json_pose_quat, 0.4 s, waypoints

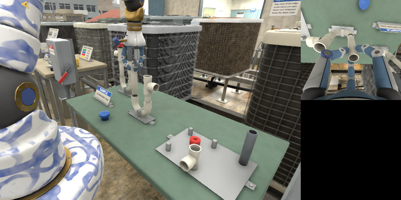R 538 142 230, 1 4 -100, 57 82 4, 19, tips 0 -13 146, 19 10 146, -15 10 146. Base. Camera 12 -348 413, 72 55 -43, 61 -79 1
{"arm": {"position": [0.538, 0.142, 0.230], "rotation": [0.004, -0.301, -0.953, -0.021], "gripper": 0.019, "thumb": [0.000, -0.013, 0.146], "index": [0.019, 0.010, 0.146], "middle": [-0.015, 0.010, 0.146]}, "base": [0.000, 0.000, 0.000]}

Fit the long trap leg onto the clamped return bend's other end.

{"arm": {"position": [0.537, 0.142, 0.214], "rotation": [0.004, -0.301, -0.953, -0.024], "gripper": 0.005, "thumb": [0.000, -0.001, 0.139], "index": [-0.002, 0.001, 0.135], "middle": [0.004, 0.001, 0.135]}}
